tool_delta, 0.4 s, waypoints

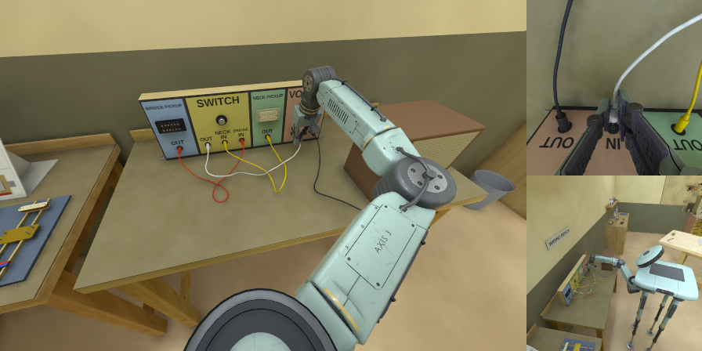R 136 421 632, -7 96 28, -97 0 -26, 10. Base. Head -2 45. Camera 480, 0 70 71, 100 0 0

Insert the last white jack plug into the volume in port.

R490499504500496499490 B500500500 E500500
